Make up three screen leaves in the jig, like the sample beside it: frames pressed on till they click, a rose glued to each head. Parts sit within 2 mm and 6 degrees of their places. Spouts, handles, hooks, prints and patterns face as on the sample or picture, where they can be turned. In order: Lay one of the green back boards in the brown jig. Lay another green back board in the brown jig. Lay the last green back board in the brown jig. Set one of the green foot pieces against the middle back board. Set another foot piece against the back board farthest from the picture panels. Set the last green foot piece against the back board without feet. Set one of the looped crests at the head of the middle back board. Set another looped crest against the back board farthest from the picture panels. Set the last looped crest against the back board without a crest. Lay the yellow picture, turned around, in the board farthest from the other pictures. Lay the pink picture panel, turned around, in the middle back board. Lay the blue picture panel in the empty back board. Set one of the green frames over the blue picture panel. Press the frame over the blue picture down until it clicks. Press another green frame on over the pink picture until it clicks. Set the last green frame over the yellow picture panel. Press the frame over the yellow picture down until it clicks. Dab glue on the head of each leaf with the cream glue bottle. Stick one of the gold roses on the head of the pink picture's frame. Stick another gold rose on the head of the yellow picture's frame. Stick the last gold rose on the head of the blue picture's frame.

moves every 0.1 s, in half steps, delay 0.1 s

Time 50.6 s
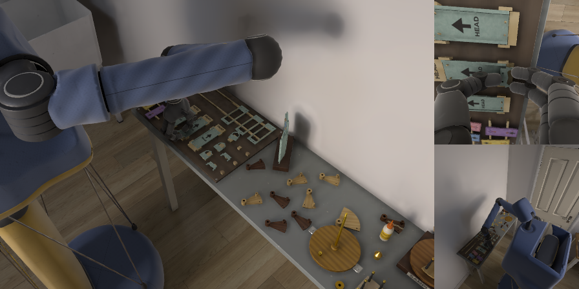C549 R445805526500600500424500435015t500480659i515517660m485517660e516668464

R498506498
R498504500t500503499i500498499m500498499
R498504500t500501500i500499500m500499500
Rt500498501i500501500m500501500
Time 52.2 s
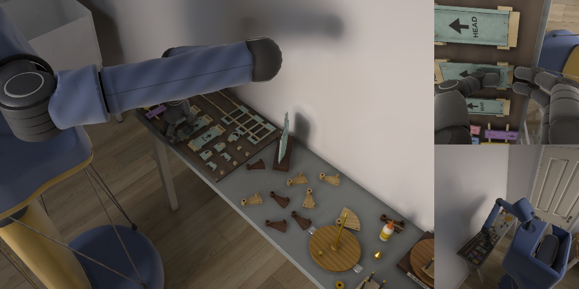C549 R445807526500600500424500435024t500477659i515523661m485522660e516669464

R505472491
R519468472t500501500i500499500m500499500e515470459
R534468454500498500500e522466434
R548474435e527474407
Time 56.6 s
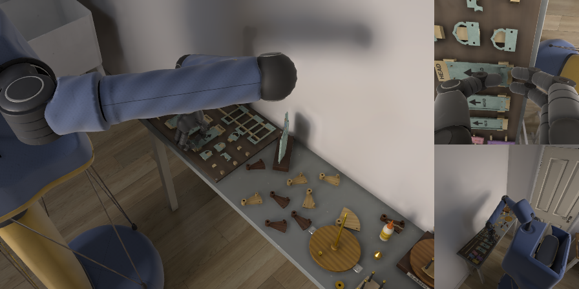C549 R459803511500600500424500435015t500480658i515517660m485517660e522665441

R498502500
hold
hold
R498500500
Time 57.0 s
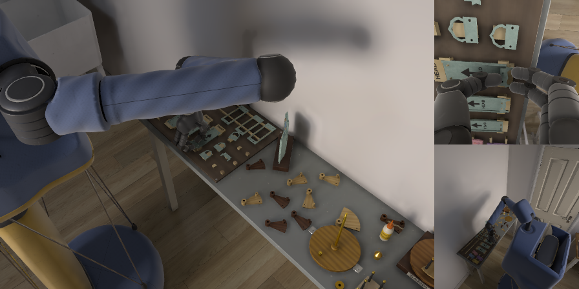C549 R458805511500600500424500435015t500480658i515517660m485517660e522667442

R498504498500498500500
R498506496
R496504498t500501499i500499500m500498499
R496502500m500499500
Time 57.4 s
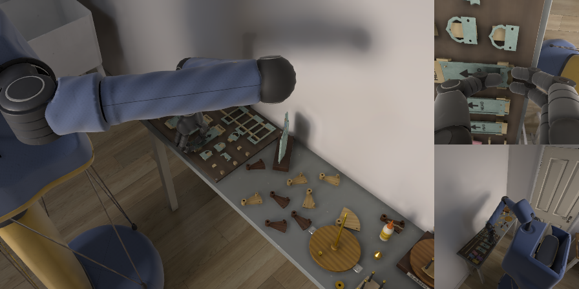C549 R459806511500600500424500434015t500480658i515517660m485517660e522668442

Rt500499500i500501500m500501500
Rt500498500i500503500m500503500
Rt500496500i500504500m500504500
Ri500504500m500505500
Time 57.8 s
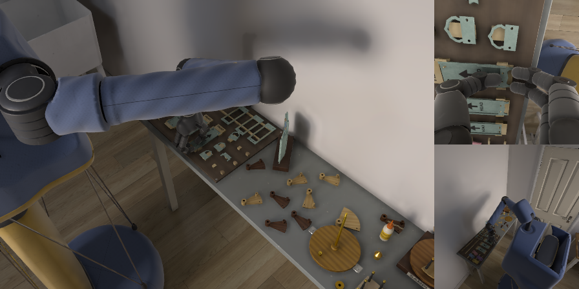C549 R458807511500600500424500434017t500479658i515519660m485518660e522668442

hold
hold
hold
hold
R500484500
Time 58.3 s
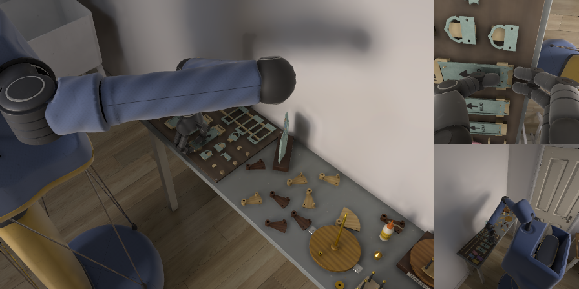C549 R458807511500600500424500434024t500476658i515522660m485522661e522668442

R506472497t500501500i500499500m500499499
R525468489
R545472477
R564478467e509472425
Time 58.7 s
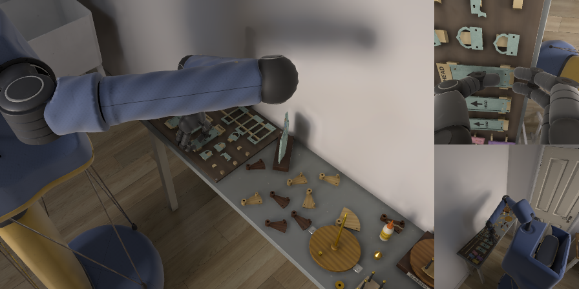C549 R463802509500600500424500434022t500477658i515521660m485521660e523665438

R575486463500502500500
R579492461
R579498463
R568502468
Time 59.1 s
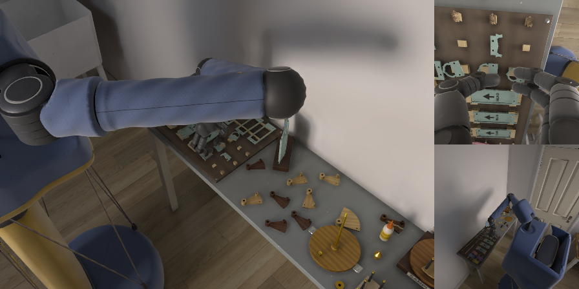C549 R479799501499600500424500435022t500477658i515521660m485521660e524660421

R553508474e499496458
R532512484498502498500e501502476
R517514492e499510490
R504510496500500498500
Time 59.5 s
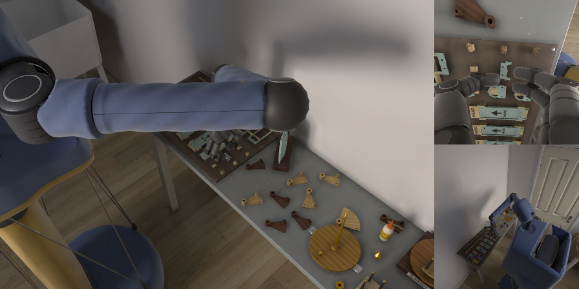C549 R490801496500600500423500436022t500477658i515521660m485521660e524659411

hold
hold
hold
hold
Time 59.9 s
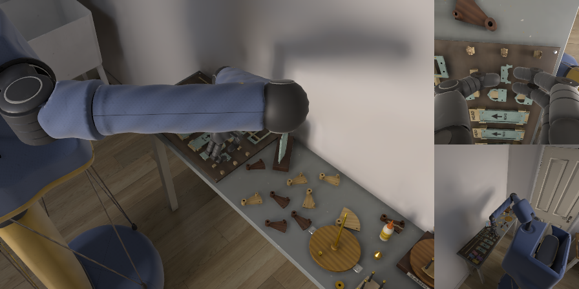C549 R490803496500600500424500435022t500477658i515521660m485521660e524660410

hold
R498498502
hold
R496498502
hold
R498496502
hold
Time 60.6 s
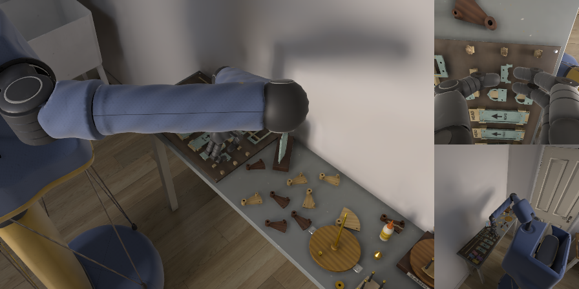C549 R490803496500600500424500435022t500477658i515521660m485521660e524660411

R498502502
R498510500
R498514500
R498512500
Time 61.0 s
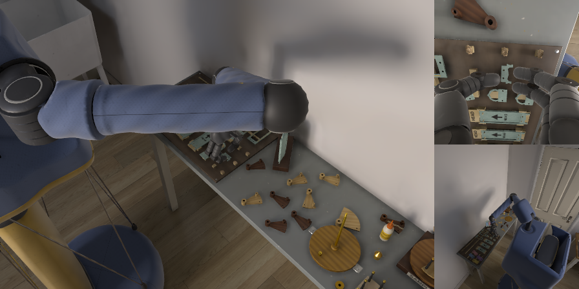C549 R490804496500600500424500435022t500477658i515521660m485521660e524661411

R496506502
R496502502
R498500500
hold
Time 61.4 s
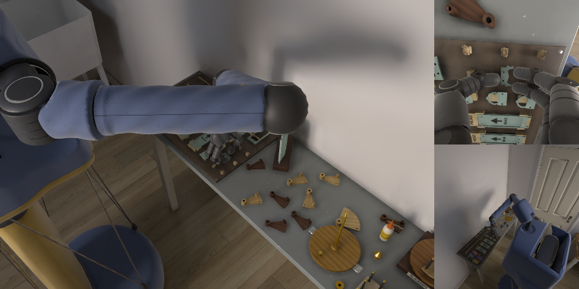C549 R490806496500600500424500436022t500477658i515521660m485521660e524663412

hold
Rt500504500i500496500m500496500
Ri500495500
Rt500504500m500496500
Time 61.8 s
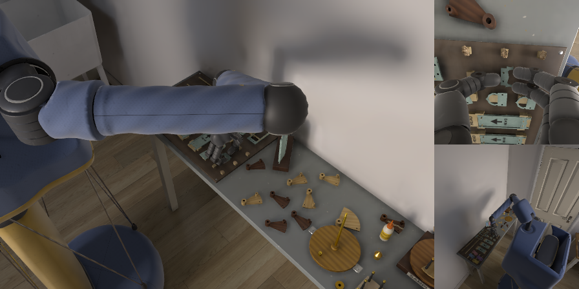C549 R490807496500600500424500435019t500479658i515519660m485520660e524663411

Rt500503500i500495500m500496500
Rt500500499i500499500m500499500
Rt500502499i500498499m500499499
R496496502t500502498i500498498m500499499
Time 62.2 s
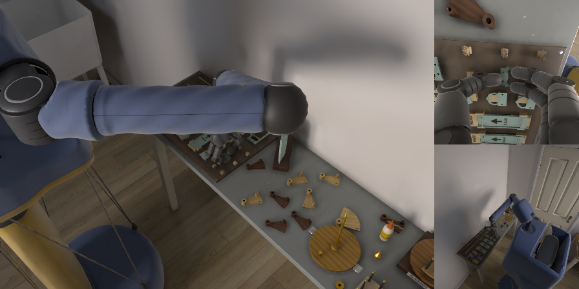C549 R490807496500600500424500435015t500480659i515517661m485518660e524663411

R496486502t500504499i500497498m500498499
R491474507
R473470521
R451472537e501490546
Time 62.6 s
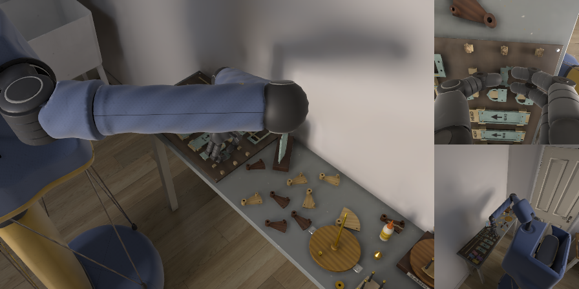C549 R489803497500600500424500436015t500480659i515517660m485518660e524662411

R432478550e499496572
R420482561e498500588
R416488565e493508594
R416492567e488510597
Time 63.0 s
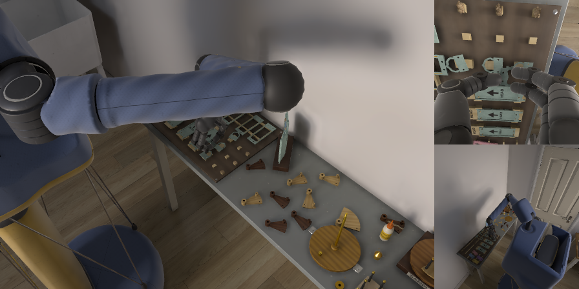C549 R475799508500600500424500436015t500480659i515517660m485518660e524660426

R414496564e486516599
R416492565e482514597
R414498566e478516598
R412504564e472520599
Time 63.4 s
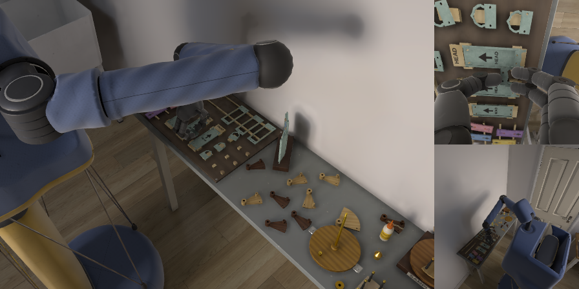C549 R457799522500600500424500436015t500480659i515517660m485518660e521662449

R414502566e471518595
R418508563e467524589
R427512556e469524577
R440516545
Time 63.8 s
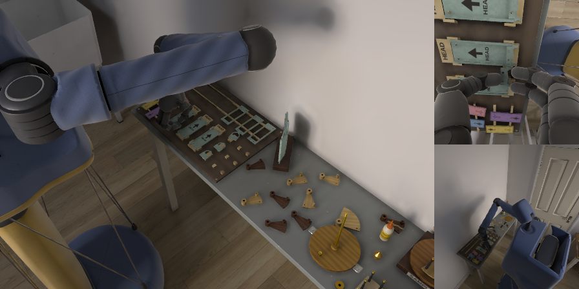C549 R439800536500600499424500436015t500480659i515517660m485518660e513666472

R460520528
R480520514
R491512505502498500500
hold
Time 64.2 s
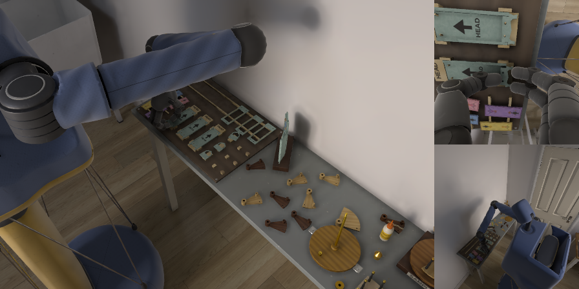C549 R432805541500600499424500435015t500480659i515517660m485518660e508671482

hold
R498498500
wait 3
R498498498
hold
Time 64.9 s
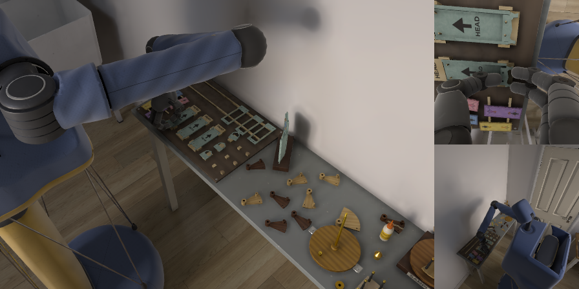C549 R432805541500600500424500435015t500480659i515517660m485518660e508672482

hold
hold
R498502502
R498506500
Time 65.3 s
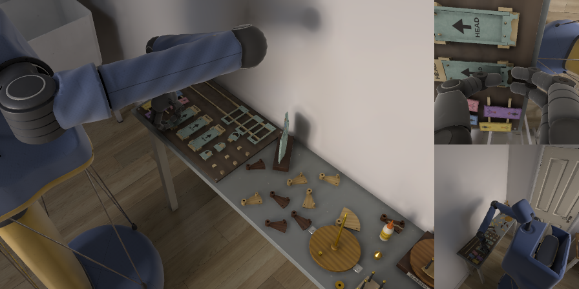C549 R432805541500600500424500435015t500480659i515517660m485518660e508672482

R498506500
R498504500t500503498i500498499m500499500
Rt500501499i500499500
Rt500499500i500501500m500501500
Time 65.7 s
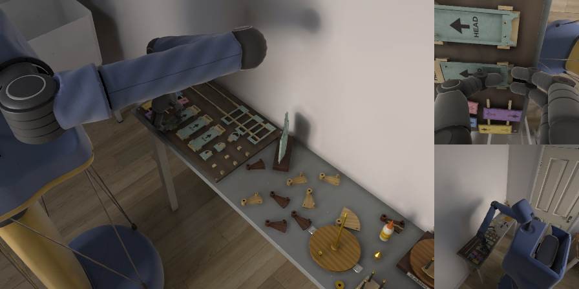C549 R432807541500600500424500435015t500480659i515517660m485518660e508673482

Rt500497500i500502500m500502500
Rt500496500i500504500m500504500
Ri500504500
hold
